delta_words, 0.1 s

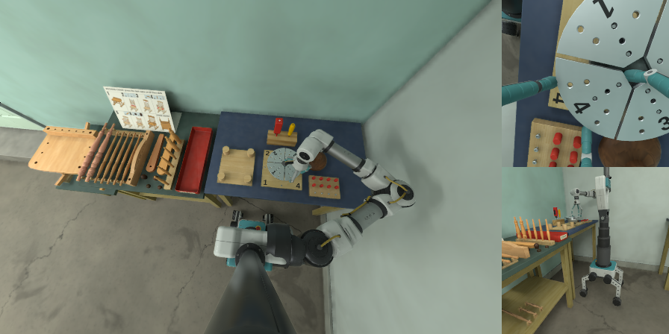R 239 910 311, 1 100 -1, 40 1 92, 94, tips 0 -47 199, 56 32 199, -42 27 199. Base. Camera 1853, 0 93 36, 100 0 0

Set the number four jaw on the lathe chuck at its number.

R right 0 tipaway 0 open 3t500499500i501501500m499501500 B500500500
